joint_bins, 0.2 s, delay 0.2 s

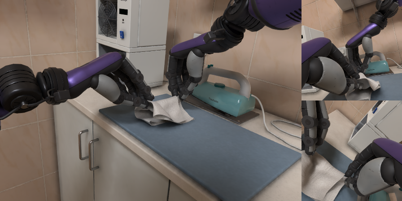R joints -55 146 42 77 -39 26 150, 982 -318 917, 11 3 -99, 74 67 11, 0, tips 27 78 215, 37 103 219, 8 91 217, -22 93 213, -49 98 191. L joints 54 13 -55 96 -165 31 -126, 868 -196 932, 35 -71 -61, -70 24 -67, 0, tips 25 -69 219, 36 -91 220, 7 -88 219, -22 -88 212, -48 -91 192. Torso joints 343. Camera 169 -255 1204, 93 5 -37, 8 -99 7

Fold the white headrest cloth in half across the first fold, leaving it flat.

123 127 134 127 124 127 130 0 128 128 128 128 128 128 128 128 128 128 128 128 128 128 128 123 126 134 126 133 125 121 0 128 128 128 128 128 128 128 128 128 128 128 128 128 128 128 128
